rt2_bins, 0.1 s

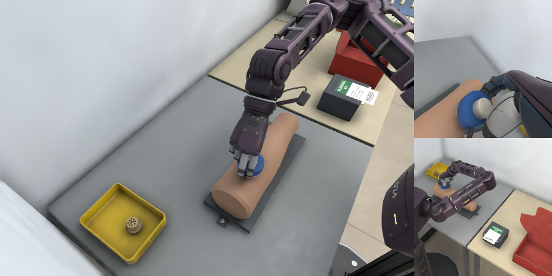R 393 -1 910, 0 0 -100, -5 100 0, 53, tips 12 7 105, 20 72 105, 5 71 105, -9 34 55, -18 33 50. Camera 338 332 1368, 28 -59 -76, -90 -43 0

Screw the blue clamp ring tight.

0 129 127 128 128 128 100 142 129 137 125 128 123 126 128 123 126 128 128 128 128 128 128
